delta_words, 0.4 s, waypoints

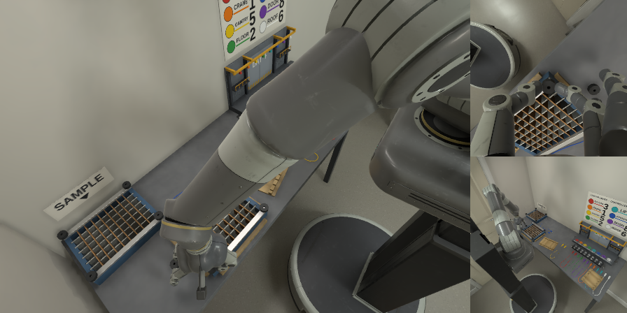R -115 685 197, 0 100 0, -100 0 -4, 20, tips 0 -22 175, 30 95 176, 0 21 177, -30 94 176. Base. Camera 1556, -6 77 64, 100 7 0

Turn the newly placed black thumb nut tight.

R right 1 away 1 cw 48 close 15t500513495i500501500m500480492r500500500 B500500500
